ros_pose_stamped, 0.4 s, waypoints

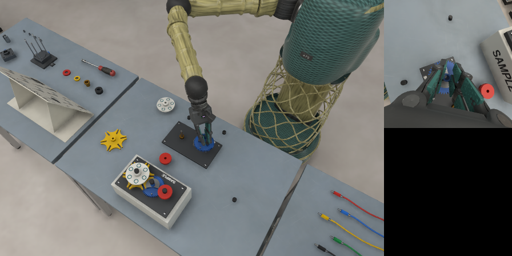R 824 -104 134, 22 40 -89, 87 -48 0, 16. Camera 1325 259 1173, -41 -35 -84, -65 76 0
pose: {position: {x: 0.8244, y: -0.1040, z: 0.1343}, orientation: {x: -0.837, y: -0.493, z: -0.204, w: 0.120}}
gripper: {position: 0.0165}

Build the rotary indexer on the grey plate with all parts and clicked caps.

pose: {position: {x: 0.8241, y: -0.1553, z: 0.1298}, orientation: {x: -0.708, y: -0.664, z: -0.175, w: 0.164}}
gripper: {position: 0.0000}
